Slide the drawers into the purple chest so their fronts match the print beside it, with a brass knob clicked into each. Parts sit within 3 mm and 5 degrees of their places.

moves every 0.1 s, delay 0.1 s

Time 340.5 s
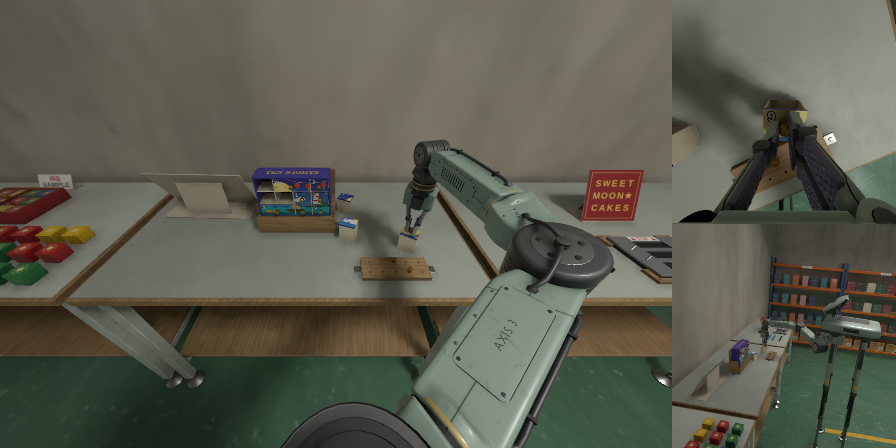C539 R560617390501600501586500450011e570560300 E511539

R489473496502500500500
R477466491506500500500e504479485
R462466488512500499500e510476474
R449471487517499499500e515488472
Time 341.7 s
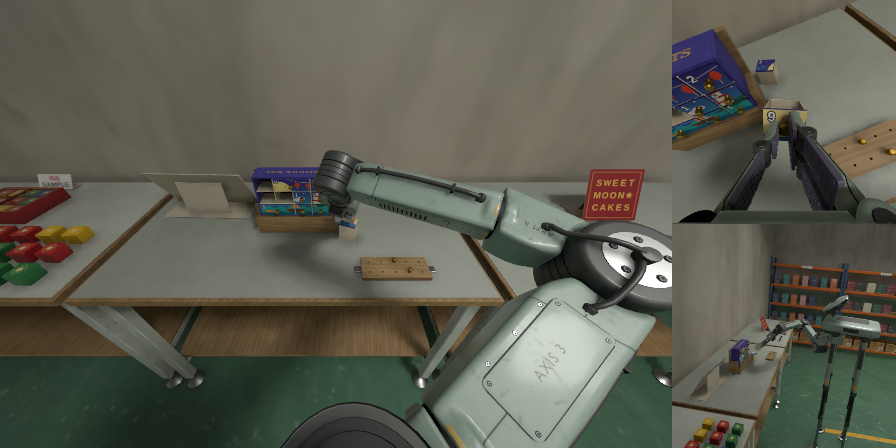C539 R499591380513567573594515469011e571551293 E511539

R434503498526491489500e461505547
R434507500526491488500e452500549
R434514503527490488500
R437519506526490488500
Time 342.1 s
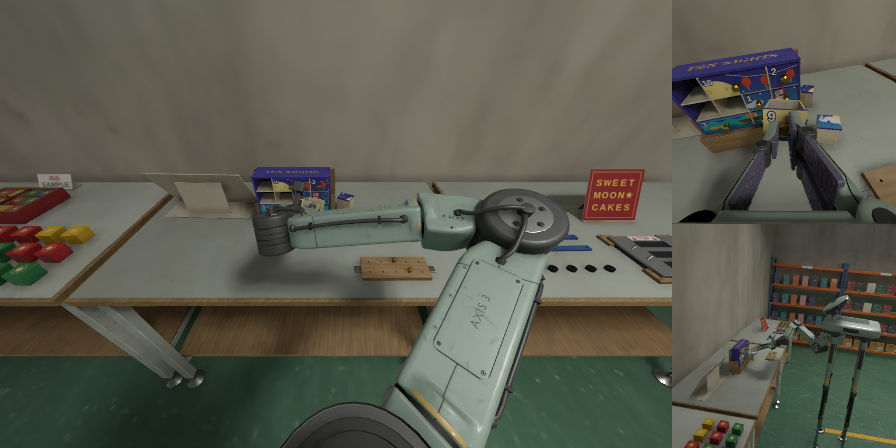C539 R475593379512539591598509483011e558552308 E511539

R448522511524490490500
R460521514521492491500
R477516515516494494500
R491508514510496497500
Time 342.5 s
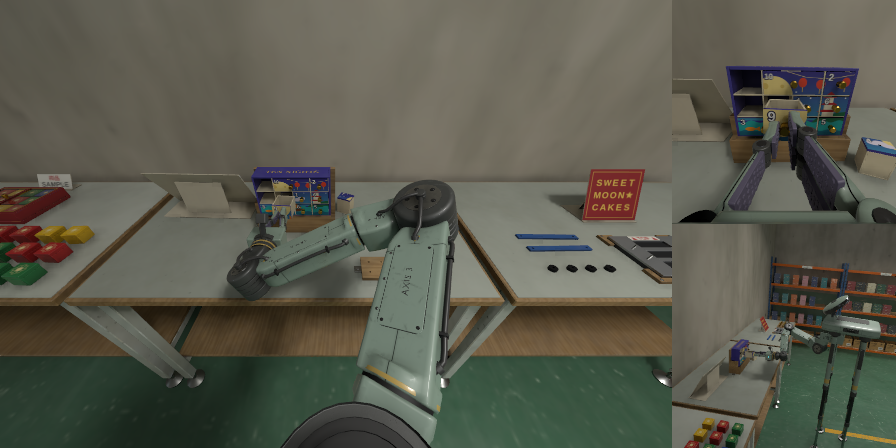C539 R455602384504506600600498497011e536557325 E511539

R499503510
R500500504
hold
hold
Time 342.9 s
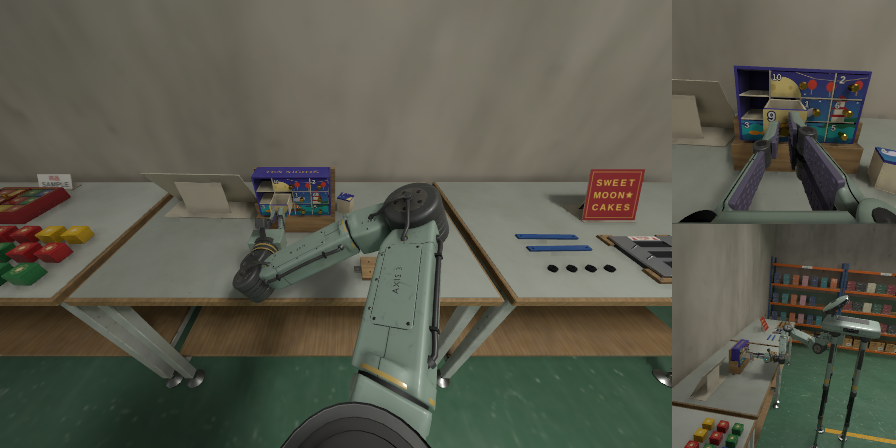C539 R454603387501500600600497499011e533560327 E511539

hold
hold
R501500501
hold
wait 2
